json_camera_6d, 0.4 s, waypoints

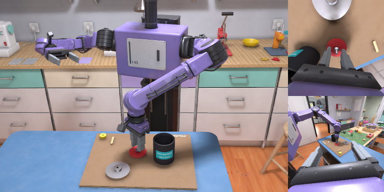R -356 -165 1351, 72 41 -55, -67 20 -72, 94. L -24 199 1173, 3 88 48, -66 -34 67, 32. Camera 773, -3 -88 -47
{"right": {"position": [-0.356, -0.165, 1.351], "rotation": [0.188, -0.889, -0.417, -0.666, 0.197, -0.720], "gripper": 0.094}, "left": {"position": [-0.024, 0.199, 1.173], "rotation": [-0.752, 0.334, -0.568, -0.658, -0.339, 0.672], "gripper": 0.032}}

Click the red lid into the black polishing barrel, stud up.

{"right": {"position": [-0.356, -0.165, 1.351], "rotation": [0.188, -0.889, -0.417, -0.667, 0.197, -0.719], "gripper": 0.094}, "left": {"position": [-0.024, 0.217, 1.183], "rotation": [-0.752, 0.331, -0.569, -0.658, -0.339, 0.672], "gripper": 0.032}}
